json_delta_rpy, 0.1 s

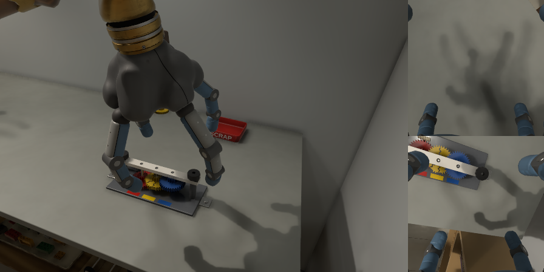R 453 -650 147, 27 -13 -96, -45 -89 0, 152, tips 0 -89 179, 83 0 179, 0 83 179, -83 0 179. L 515 75 134, -13 -71 -69, -94 -12 31, 195, tips 0 110 179, 110 0 179, 0 -110 179, -110 0 179. Base. Camera 142 -796 374, 82 26 -50, 34 -94 6

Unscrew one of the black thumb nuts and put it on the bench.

{"right": {"position": {"x": 5.6, "y": -1.4, "z": -2.3}, "rotation": {"roll": 0.9, "pitch": 1.3, "yaw": -5.7}, "grip": 0.69, "thumb": {"thumb_x": 0.0, "thumb_y": 2.2, "thumb_z": 0.0}, "index": {"index_x": -3.2, "index_y": 0.0, "index_z": 0.0}, "middle": {"middle_x": 0.0, "middle_y": -3.3, "middle_z": 0.0}, "ring": {"ring_x": 3.2, "ring_y": 0.0, "ring_z": 0.0}}}
